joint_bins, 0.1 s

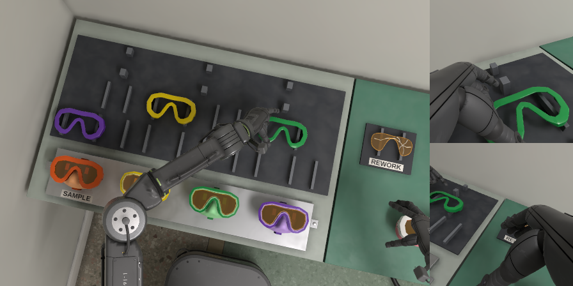R joints 128 84 -109 110 -75 62 -146, 482 -319 191, -1 46 -89, 100 3 0, 81, tips 12 -9 104, 18 87 105, 3 88 106, -10 88 102, -23 85 88. L joints 97 20 -108 68 96 -29 58, 679 -14 63, -4 -59 -81, -100 6 1, 60, tips 13 10 104, 12 -88 104, 5 -37 63, -8 -34 56, -18 -33 50. Torso joints 552. Base. Camera 446 114 1146, 14 2 -99, 21 -98 1

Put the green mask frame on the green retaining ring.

128 128 128 128 128 128 128 255 128 128 128 128 128 128 128 128 128 128 128 128 128 128 128 126 128 128 127 126 130 129 189 128 128 128 128 128 128 128 128 128 128 128 128 128 128 128 128 128 128 128
